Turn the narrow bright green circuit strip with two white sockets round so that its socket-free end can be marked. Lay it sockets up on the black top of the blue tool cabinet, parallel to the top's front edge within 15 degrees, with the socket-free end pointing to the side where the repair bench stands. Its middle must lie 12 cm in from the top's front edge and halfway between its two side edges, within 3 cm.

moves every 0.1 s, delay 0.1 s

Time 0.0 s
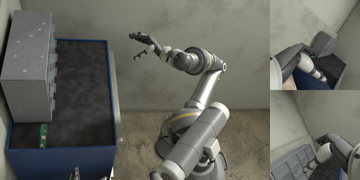C552 R528696456405530488478467592080t513490603i518589604m503590605r489590602l476588586e631733477 L498735338518534592598505479081t513510603i518411604m503411605r489410602l476412586e543793273

hold
R502496500 L502495500e502494496
R506488501500500501500e500493505 L504485501500500501500e508481491
R508478501500500502500e499485511 L506475501500500502500e514469489
R507473501e495477513 L505471500500500502500e516463491
R502474500e490475514 L501474500e516465494
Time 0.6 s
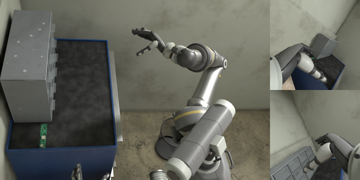C552 R531687456405527488479467592080t513490603i518589604m503590605r489590602l476588586e630727480 L500725339517534592597508479081t513510603i518411604m503411605r489410602l476412586e547781269

R497478499e488477513 L497479499e515469498
R495481500e487479512 L496483500500500499500e515472500
R495485500500500499500e486481511 L497488500e516475501
R493492499e488484509 L496495499500500498500e517482501
R492500499500500499500e491493505 L495503499e510492500
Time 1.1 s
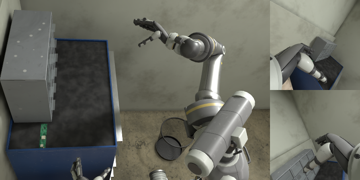C552 R529678456405529488478467592080t513490603i518589604m503590605r489590602l476588586e624716486 L499716338518534592597506479081t513510603i518411604m503411605r489410602l476412586e555767269

Le502500500
hold
L500498500
hold
Rt503501501i500502499
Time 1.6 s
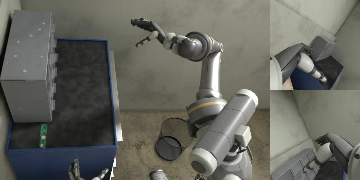C552 R528678456405529488478467592080t513490603i518589604m503590605r489590602l476588586e623716487 L498717338518534592598505479081t513510603i518411604m503411605r489410602l476412586e556767269

Rt526517502i501508496m500506499r500502499
Rt547543492i503521488m500515496r499510496l498503498
Rt546566476i504528481m500528489r498517493l495508494
Rt518575462i504524481m500527487r496527483l492513489
Rt491558466m500520488l492514486
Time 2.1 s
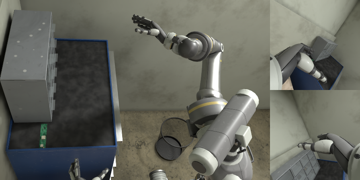C552 R528679456405529488478467592050t568552583i521614589m503616596r487608594l472594582e623716487 L498717338518534592598505479081t513510603i518411604m503411605r489410602l476412586e556767269

Rt482533481m500512490l494509490
Rt490511494i500502498m500504496r500502498l498502497
Rt494498503i495486512m500485510r500493506l499501498
Rt493485509i492457522m500447517r502463517l501485510
Rt485473509i493434519m501418492r504427503l507453510
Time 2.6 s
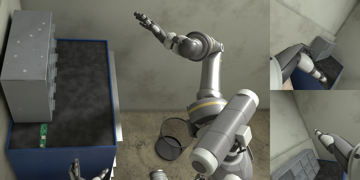C552 R528679456405529488478467592012t548579570i517602598m503606601r486608594l467598578e623716487 L498717338518534592598505479081t513510603i518411604m503411605r489410602l476412586e556767269

Rt477464502i497442508m502430463r505426471l513435487
Rt476468495m501464459r504454457l511450465
Ri500488498m500491477r502486467l509480467
Rt491489498i500496499m501499493l503497484
Rt496496498i500497499r500500495l501500495
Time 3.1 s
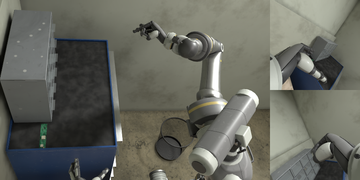C552 R528679456405529488478467592000t520539569i514545606m505537563r491534558l481532553e623716487 L498717338518534592598505479081t513510603i518411604m503411605r489410602l476412586e556767269

R496503498501499498500t498498498i500497499l500500497
R488509495502496496500t498499498i500496499
R478517492504492493500
R469526488507488490500
R463534483510487488500
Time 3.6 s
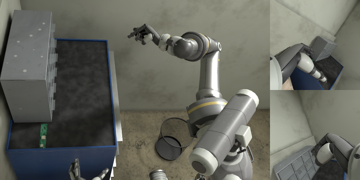C552 R520686452410540480465464586000t518537567i514540605m506537562r491534556l481532550e618716487 L498717338518534592598505479081t513510603i518411604m503411605r489410602l476412586e556767269

R461538480512487488500
R461541479513487489500
R463544478514487490500
R466545476514488491500
R468546475515489493500
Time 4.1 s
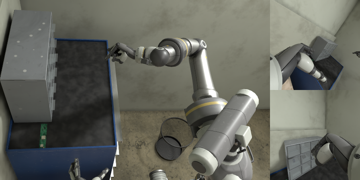C552 R500709440427562473438455565000t518537567i514540605m506537562r491534556l481532550e600722488 L498717338518534592598505479081t513510603i518411604m503411605r489410602l476412586e556767269

R469547475516490494500
R471548475516490495500
R473548474516491497500
R474549474516491498500
R474550473516491498500
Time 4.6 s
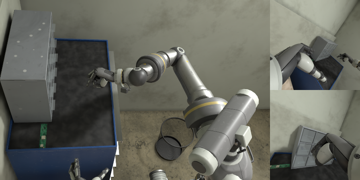C552 R485736426436575482425445537000t518537567i514540605m506537562r491534556l481532550e581737484 L498717338518534592598505479081t513510603i518411604m503411605r489410602l476412586e556767269

R474549473516491498500e471530484
R474549473516491499500e473528482
R474548473516491499500e474528481
R473548474515491499500e475527479
R472544476513491499500
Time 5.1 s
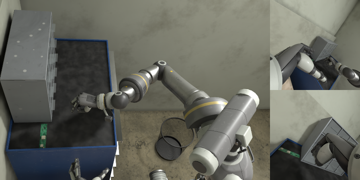C552 R471763412440580495420441506000t518537567i514540605m506537562r491534556l481532550e566753474 L498718338518534592598505479081t513510603i518411604m503411605r489410602l476412586e556767269

R476536480511492498500
R482526485508494498500
R488516490505496499500
R495508496
R499501499
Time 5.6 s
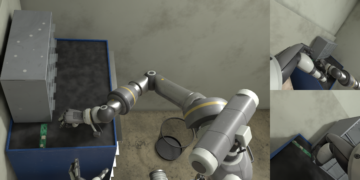C552 R462775405442582500419443490000t518537567i514540605m506537562r491534556l481532550e559759467 L498717338518534592598505479081t513510603i518411604m503411605r489410602l476412586e556767269

hold
hold
R492503496500499500500
R485506490500498500500
R479510485500497501500
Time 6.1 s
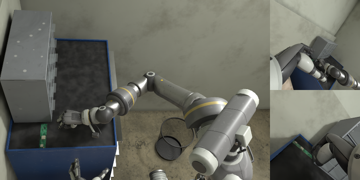C552 R459776403442582499419443489000t518537567i514540605m506537562r491534556l481532550e557761464 L498717338518534592598505479081t513510603i518411604m503411605r489410602l476412586e556767269

R476513483500497501500
R476518483500497501500
R478520484
R484519489500498500500e490507484
R489515493e494504490
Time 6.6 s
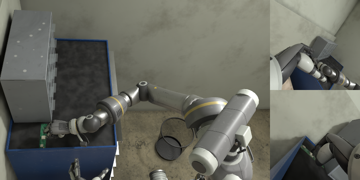C552 R448786394442581496420442485000t518537567i514540605m506537562r491534556l481532550e550766454 L498717338518534592598505479081t513510603i518411604m503411605r489410602l476412586e556767269

R494511497e498504494
R498510497e500505496
R500508500500500500500e501503498
R500508500e501503499
R499508500e500502499
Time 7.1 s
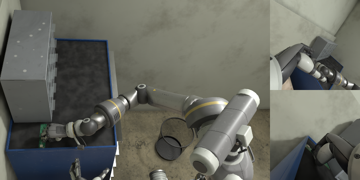C552 R446788393440580495421441485000t518537567i514542605m506537562r491534556l481532550e550767452 L498717338518534592598505479081t513510603i518411604m503411605r489410602l476412586e556767269

hold
hold
R507505501i501497499
R517503502
R529502505
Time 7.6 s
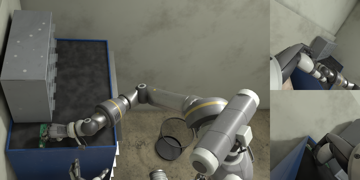C552 R449788394441580495421441485000t518537567i514545606m506537562r491534556l481532550e551767454 L498718338518534592598505479081t513510603i518411604m503411605r489410602l476412586e556767269

R539502508i500495498
R543502511i500495498
R543503513i500495498e527493527
R542503515i501494498e527489528
R541503518i501493498e529487528
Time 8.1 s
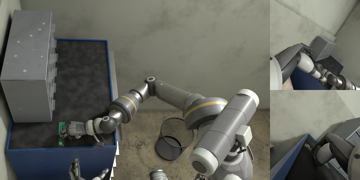C552 R470788399441580495421441485000t518537567i514543605m506537562r491534556l481532550e564765468 L498717338518534592598505479081t513510603i518411604m503411605r489410602l476412586e556767269

R538503523i501493498e531483527
R535503528e533477527
R531503533i501492497e533471526
R525503537
R517504540
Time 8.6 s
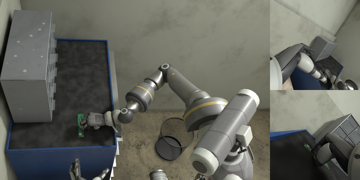C552 R487787415441580495421441485000t518537567i515539604m506537562r491534556l481532550e581752481 L498717338518534592598505479081t513510603i518411604m503411605r489410602l476412586e556767269

R511504540i501495498
R505504534
R501503526
R499499515
R502494504500501499500
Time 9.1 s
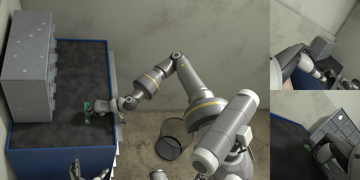C552 R490787430441581495421441485000t518537567i515538604m506537562r491534556l481532550e589740486 L498717338518534592598505479081t513510603i518411604m503411605r489410602l476412586e556767269

R512494493502504497500
R522497486504506496500i500502501
R518506488503505497500i499504502
R507513496i499504502
R500511500
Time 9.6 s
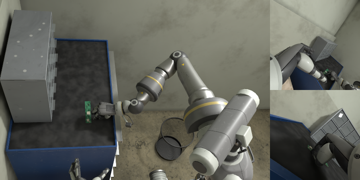C552 R496788426444583502418445488000t518537567i515539604m506537562r491534556l481532550e589741486 L498717338518534592598505479081t513510603i518411604m503411605r489410602l476412586e556767269

hold
hold
Ri500499500
R497506500
R490506498
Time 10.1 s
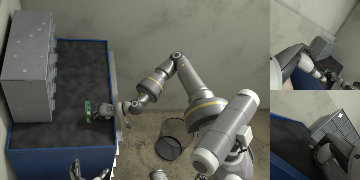C552 R496788426444583502418444488000t518537567i514540605m506537562r491534556l481532550e589741486 L498717338518534592598505479081t513510603i518411604m503411605r489410602l476412586e556767269

R481505497
R471506496
R463506497499502500500i500502501
R460506502499503501500
R459506507499505501500i499503501e478520487
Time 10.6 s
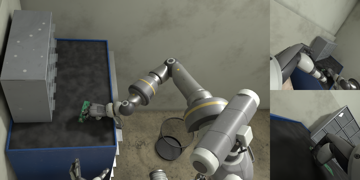C552 R482788424443582503418444491000t518537567i515538604m506537562r491534556l481532550e581752481 L498717338518534592598505479081t513510603i518411604m503411605r489410602l476412586e556767269

R461506514499506501500
R463506519499507500500i499503501
R467506525499508500500
R470506529499509500500
R474505533499510500500
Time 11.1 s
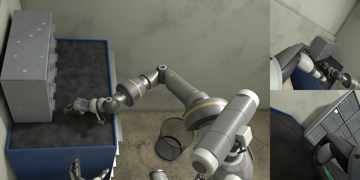C552 R464788434443581508418442503000t518537567i514541605m506537562r491534556l481532550e573758476 L498717338518534592598505479081t513510603i518411604m503411605r489410602l476412586e556767269

R479505537499511499500
R485505540499512499500
R491505541499512499500
R497505541498512498500
R503504542498512498500i500499500e505491506
